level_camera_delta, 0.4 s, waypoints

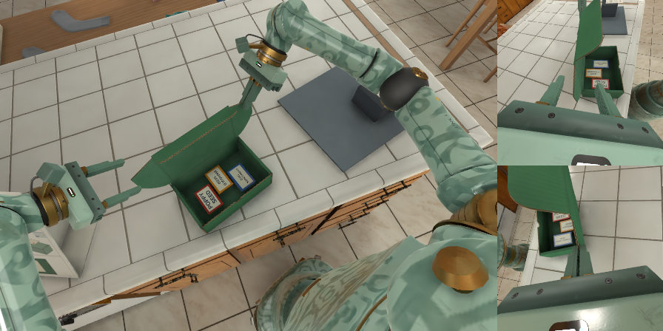R -37 531 423, -49 77 -42, -62 2 78, 2. L -282 483 204, 56 58 60, 55 28 -79, 58. Base. Camera 1648, -5 91 42, 100 5 0

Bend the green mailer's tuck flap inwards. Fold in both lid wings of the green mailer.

R500500500500500500498 L498537514457488499492 B500500500
